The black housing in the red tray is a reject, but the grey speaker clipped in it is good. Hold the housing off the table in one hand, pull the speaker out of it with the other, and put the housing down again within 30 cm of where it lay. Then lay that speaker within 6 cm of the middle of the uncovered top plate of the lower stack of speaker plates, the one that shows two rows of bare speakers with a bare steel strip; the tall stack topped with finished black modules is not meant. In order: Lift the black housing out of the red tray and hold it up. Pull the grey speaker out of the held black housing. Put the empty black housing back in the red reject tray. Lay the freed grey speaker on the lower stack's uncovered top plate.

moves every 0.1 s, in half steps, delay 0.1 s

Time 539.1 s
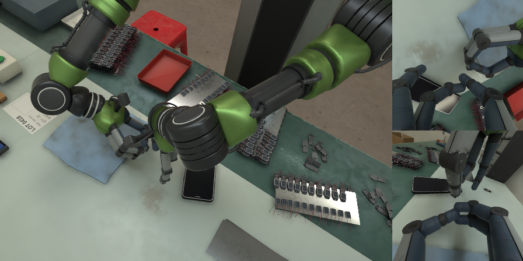C557 R483643326574538444459460418000t500494629i512503630m488502629e479560393 L490637324481598510459483590023t500511646i512434646m488507633e579565347

hold
L506496488499496498500
Ri500499500 L511494472498490496500
Rt500501500m500500501 L519490447497480495500
L527486425498470492500
R500494500496498502500 L533484407498464490500
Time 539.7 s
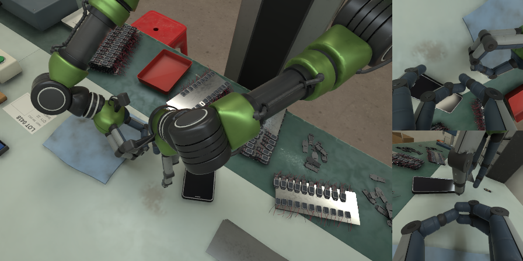C557 R483643326574538444459460418000t500494628i512503630m488504630e479560393 L492636319483598509454484587023t500511646i512434646m488507633e579565347

R498490501490496502500m500499500 L536484399498460490500
R496482502481494507500 L536488394497460488500
R495482503479494508500t500501500 L531492412498466490500
Rm500499500 L522496443
R499492503t500502500
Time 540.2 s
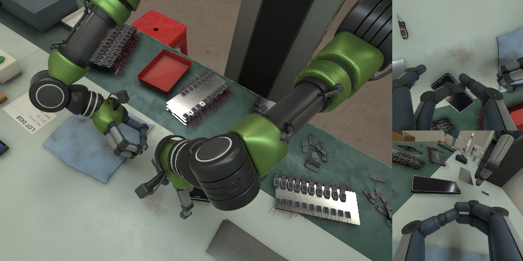C557 R482641326574535443462451421000t500494629i512504630m488503630e481561396 L499633300488599504432489573023t500511646i512434646m488507633e579564343

L504498494499496498500
hold
Rt500501500 L500498500
hold
hold
